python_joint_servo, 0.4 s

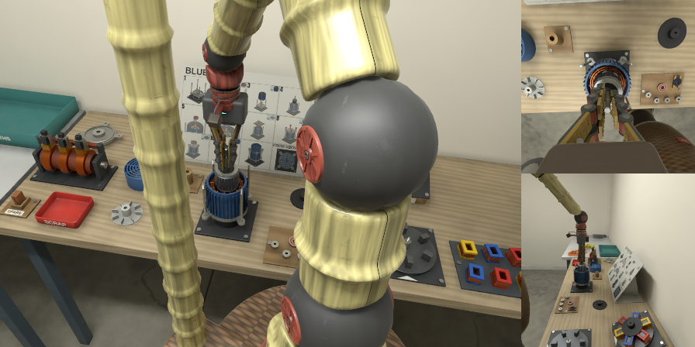R joints -50 7 32 98 0 43 28, 365 400 1013, 0 0 -100, 37 -93 0, 9. Torso joints 264. Base. Camera -227 -27 1614, 65 37 -66, 52 -85 4
arm.servo_j([-0.875, 0.122, 0.556, 1.705, -0.002, 0.753, 0.492])
arm.gripper.move(0.009)
torso.move(0.264)
base.move(0.000, 0.000, 0.000)

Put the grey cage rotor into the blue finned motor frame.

arm.servo_j([-0.874, 0.124, 0.565, 1.710, 0.001, 0.729, 0.490])
arm.gripper.move(0.000)
